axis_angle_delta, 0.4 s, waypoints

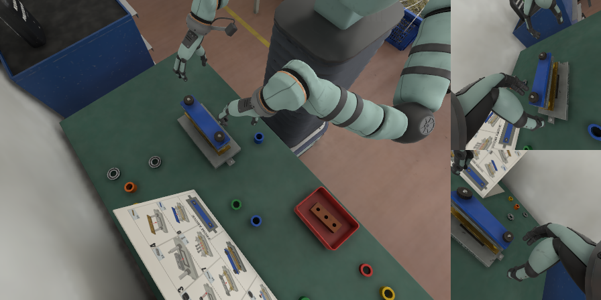R 505 -89 1021, -2 0 -100, 100 1 -2, 60, tips 12 3 105, 20 76 105, 5 76 105. L 509 130 1021, 1 0 -100, -73 68 -1, 60, tips 14 -3 104, 20 -76 105, 5 -76 105. Base. Camera 695 349 1560, -19 -31 -93, -79 61 -5

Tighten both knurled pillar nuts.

right position: -5.6 -2.9 1.2; rotation: 0.00 -0.02 1.00 16.4; gripper: 6.0; thumb: 0.0 0.0 0.0; index: 0.0 0.0 0.0; middle: 0.0 0.0 0.0
left position: -5.8 3.2 1.2; rotation: 0.00 0.04 1.00 14.5; gripper: 6.1; thumb: 0.0 0.1 0.0; index: 0.0 0.0 0.0; middle: 0.0 -0.1 0.0
base: 0.0 0.0 0.0
